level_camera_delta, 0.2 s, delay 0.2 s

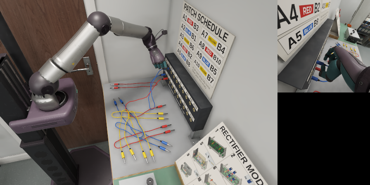R 154 622 879, 40 91 8, 21 0 -98, 9, tips 17 30 106, 18 64 108, 7 44 67, -10 42 59, -22 41 53. Base. Camera 836, -1 69 73, 100 1 0

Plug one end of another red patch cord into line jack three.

R450497504493454497501t500500500i500500501m500500506r500500505l500498505 B500500500
